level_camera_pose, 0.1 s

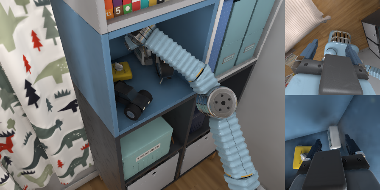R -10 494 787, -3 66 75, 87 -35 34, 79. L -92 543 -43, 0 100 0, 17 0 98, 94. Camera 979, 0 70 71, 100 0 0
R498623447497566575587465534079 L477636239500600500517500598094

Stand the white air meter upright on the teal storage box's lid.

R498624448499567574587464534079
